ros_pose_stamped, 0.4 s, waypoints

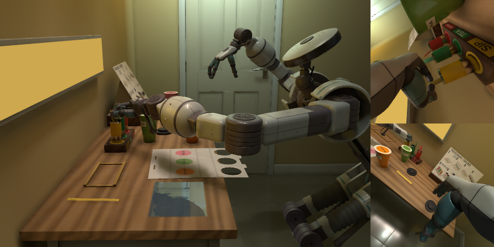R 479 -519 1111, 0 0 -100, 98 17 0, 119, tips 21 -14 152, 30 130 154, 6 130 155. L 1026 12 1018, 99 1 -14, -1 100 -5, 0, tips 24 -43 133, 27 -70 135, 8 -55 83. Base. Camera 693 1539 1359, 0 -97 -25, -100 0 -1
right_pose: {position: {x: 0.4787, y: -0.5192, z: 1.1112}, orientation: {x: -0.642, y: -0.766, z: 0.001, w: 0.001}}
right_gripper: {position: 0.1190}
right_thumb: {thumb_x: 0.0213, thumb_y: -0.0136, thumb_z: 0.1519}
right_index: {index_x: 0.0299, index_y: 0.1296, index_z: 0.1536}
right_middle: {middle_x: 0.0058, middle_y: 0.1303, middle_z: 0.1545}
left_pose: {position: {x: 1.0258, y: 0.0124, z: 1.0184}, orientation: {x: -0.022, y: 0.754, z: -0.015, w: 0.657}}
left_gripper: {position: 0.0000}
left_thumb: {thumb_x: 0.0238, thumb_y: -0.0431, thumb_z: 0.1327}
left_index: {index_x: 0.0272, index_y: -0.0704, index_z: 0.1347}
left_middle: {middle_x: 0.0084, middle_y: -0.0550, middle_z: 0.0828}
base: {forward: 0.0000, left: 0.0000, turn_left: 0.000}

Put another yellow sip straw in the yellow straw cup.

right_thumb: {thumb_x: 0.0212, thumb_y: -0.0135, thumb_z: 0.1519}
right_index: {index_x: 0.0300, index_y: 0.1295, index_z: 0.1536}
right_middle: {middle_x: 0.0057, middle_y: 0.1302, middle_z: 0.1545}
left_gripper: {position: 0.0121}
left_thumb: {thumb_x: 0.0238, thumb_y: -0.0351, thumb_z: 0.1328}
left_index: {index_x: 0.0253, index_y: -0.0812, index_z: 0.1357}
left_middle: {middle_x: 0.0084, middle_y: -0.0544, middle_z: 0.0924}
base: {forward: 0.0000, left: -0.0002, turn_left: 0.000}
